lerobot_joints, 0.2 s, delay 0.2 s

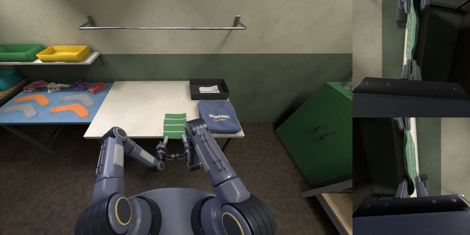R joints -18 97 -19 99 5 -93 -88, 547 -54 807, 96 24 -12, 12 0 99, 20. L joints 21 95 13 100 -28 -87 -127, 543 71 805, 97 -21 -11, -11 0 -99, 3. Torso joints 593. Base. Head 0 49. Camera 52 1 1604, 66 0 -75, 0 -100 0
{"right_j1.pos": -17.5, "right_j2.pos": 96.7, "right_j3.pos": -18.8, "right_j4.pos": 99.2, "right_j5.pos": 4.7, "right_j6.pos": -92.9, "right_j7.pos": -87.7, "right_grip.pos": 18, "left_j1.pos": 20.9, "left_j2.pos": 95.0, "left_j3.pos": 12.6, "left_j4.pos": 99.9, "left_j5.pos": -27.6, "left_j6.pos": -87.0, "left_j7.pos": -126.7, "left_grip.pos": 3, "t1.pos": 593.4, "forward.pos": 0.0, "left.pos": 0.0, "turn_left.pos": 0.0, "pan.pos": -0.1, "tilt.pos": 48.8}

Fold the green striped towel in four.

{"right_j1.pos": -17.6, "right_j2.pos": 96.7, "right_j3.pos": -18.8, "right_j4.pos": 99.2, "right_j5.pos": 4.7, "right_j6.pos": -92.8, "right_j7.pos": -87.7, "right_grip.pos": 11, "left_j1.pos": 20.9, "left_j2.pos": 95.0, "left_j3.pos": 12.6, "left_j4.pos": 99.9, "left_j5.pos": -27.6, "left_j6.pos": -87.0, "left_j7.pos": -126.7, "left_grip.pos": 3, "t1.pos": 593.3, "forward.pos": 0.0, "left.pos": -0.2, "turn_left.pos": 0.0, "pan.pos": 0.1, "tilt.pos": 48.7}
